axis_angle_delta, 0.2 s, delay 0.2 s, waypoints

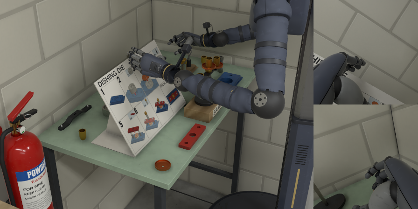R 478 -307 137, 76 42 -49, 58 -78 24, 41, tips 15 8 125, 15 84 126, 6 43 73, -10 40 65, -22 39 59. L 476 136 302, 36 -91 -18, -90 -30 -32, 96, tips 15 12 123, 21 -106 124, 4 -106 125, -13 -107 122, -28 -104 102. Base. Camera 79 1583 989, 21 -83 -51, -97 -24 -2

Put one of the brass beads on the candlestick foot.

right position: 0.0 -0.2 -0.2; gripper: 2.4; thumb: 0.0 1.1 0.0; index: 0.1 -1.0 0.0; middle: 0.0 0.0 -0.3; ring: 0.0 0.0 -0.2; little: 0.1 0.0 -0.2
left position: 0.0 -0.3 0.1; rotation: 0.97 -0.16 -0.17 0.2
base: 0.0 0.0 0.0
